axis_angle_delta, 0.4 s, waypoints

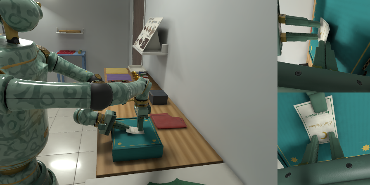R 583 7 84, -1 -1 -100, 0 100 -1, 23. L 517 15 80, 93 2 -36, -36 1 -93, 0. Base. Camera 424 -746 572, 18 91 -37, 98 -17 4

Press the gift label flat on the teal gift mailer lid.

right position: 0.0 0.0 -0.7; rotation: 0.62 -0.33 -0.71 0.1
left position: 0.0 0.0 0.0; gripper: 0.0
base: 0.0 0.0 0.0
